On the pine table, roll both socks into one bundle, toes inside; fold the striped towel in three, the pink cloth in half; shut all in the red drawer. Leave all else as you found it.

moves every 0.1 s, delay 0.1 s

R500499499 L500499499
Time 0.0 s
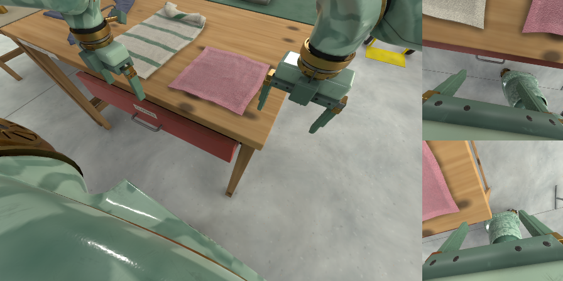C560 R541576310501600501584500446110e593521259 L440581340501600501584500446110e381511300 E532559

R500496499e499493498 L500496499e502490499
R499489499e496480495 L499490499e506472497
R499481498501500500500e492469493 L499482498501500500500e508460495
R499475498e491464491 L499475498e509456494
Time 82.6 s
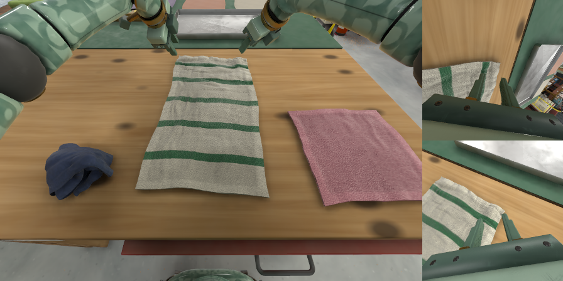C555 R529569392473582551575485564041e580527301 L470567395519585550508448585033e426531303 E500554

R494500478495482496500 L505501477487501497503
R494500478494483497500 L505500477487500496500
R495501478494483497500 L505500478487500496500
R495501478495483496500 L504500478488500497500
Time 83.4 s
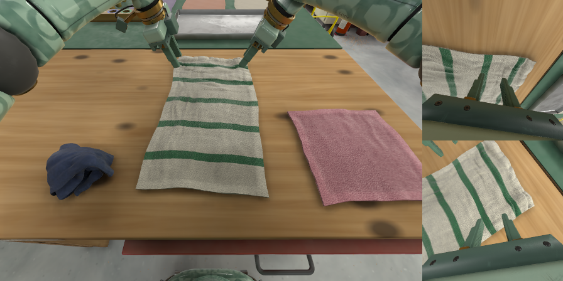C555 R525571373464591518530493595041e581528301 L474569376529594515505482598036e426529303 E500554

R496501479495483496500 L504500478488501496500
R498500482496486497500 L503499482490501497500
R498500487497490498500 L503498487493500498500
R499500493 L502499493
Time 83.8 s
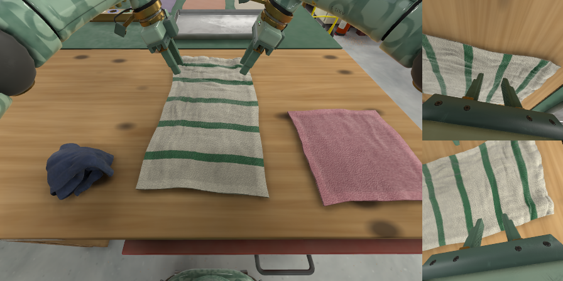C555 R524571365465594503507499600041e579528301 L476569367534594500505498600040e425529303 E500554

L500500498499500500500
L500499499
hold
R500500500 L500500500
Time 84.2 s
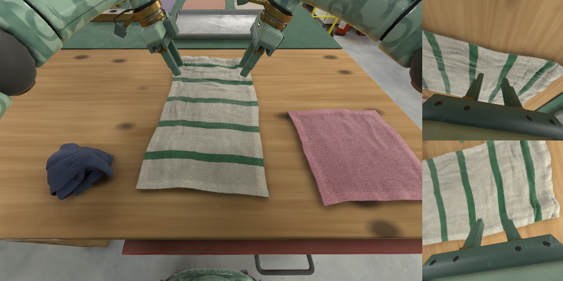C555 R523571364466594502505500600041e579528301 L476569366534594498505500600040e425529303 E500554

R499505501 L500506502
R499511502 L500512503500501500500
R499518504 L501519506
R498523505500501500500 L501524508500501500500
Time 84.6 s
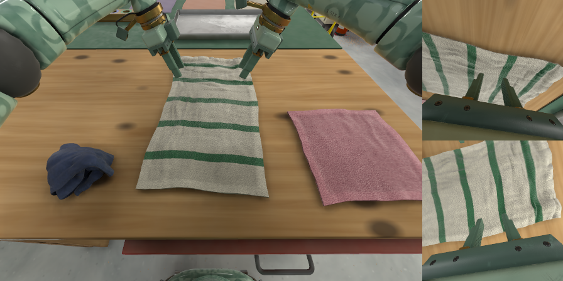C555 R523575365466594502505500600041e578531302 L476573368534594498506500600040e428531304 E500554

R498524505 L501525507500501500500
R498522503500501500500 L501521506500501500500
R499517501 L500516503
R500512500500500500486 L500512501501500500487
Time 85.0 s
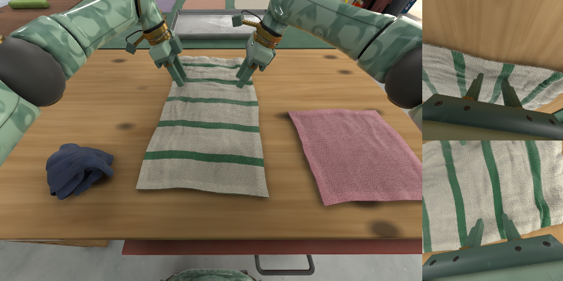C555 R522585367466594501506501600041e576536302 L477583371534594497507501600040e433536304 E500554

R500505499 L500507499
R500502498500500500490 L500505498500500501490
R500502499500500500490e503497500 L500505498499500501490
R500502499500500500491 L500505498499500500490
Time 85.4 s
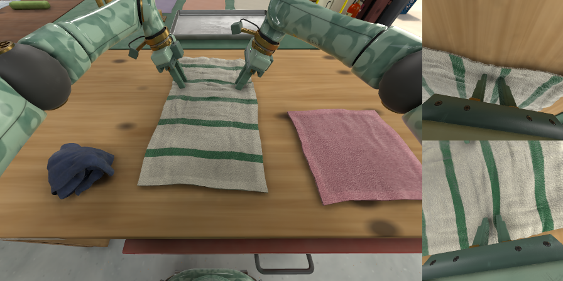C555 R522587367466594502506500600017e577536303 L477585371534594498508500600017e432537305 E500554

R500502498500500499492 L499505498499500500492
R500502498499500499495 L499505498500500500492
L499505498
R500502498500500500500 L500505498
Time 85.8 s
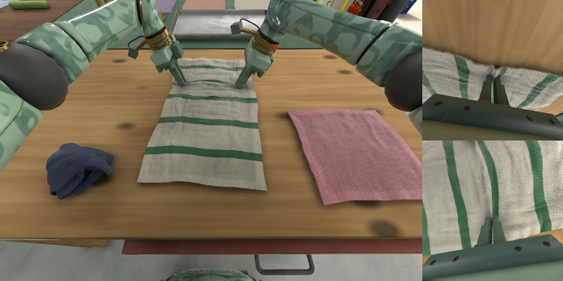C555 R522587366466594502506501600004e577536303 L477584370535594498508499600007e430537304 E500554

L500505498499500501500
hold
hold
R500492496 L499495495
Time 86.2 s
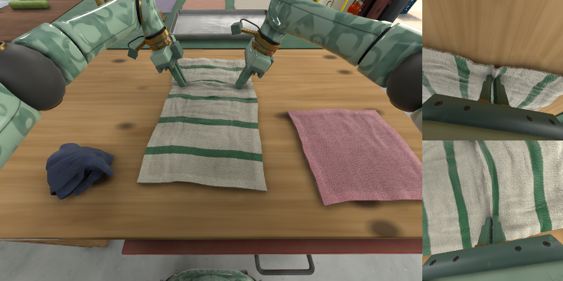C555 R522587366466594502506500600004e578536302 L477584370534594498508499600007e430537304 E500554

R500481492 L499484491
R499467485 L498469485e481489497
R499460477499500499500 L498459477500500501495
R498464467499500497500 L498463468500500503500
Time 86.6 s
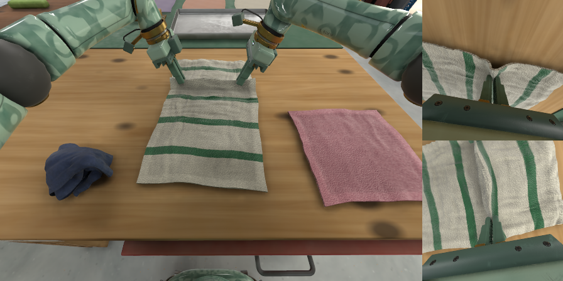C555 R522577361466594502507500600004e583529300 L476575365534594498508500600004e422532303 E500554

R497472459499499496500 L497471461500500504500
R498478455499499495500 L496478456500500505500
R498481453498500494500e515475488 L496481453499500505500
R498484451498500494500 L497484452499500505500
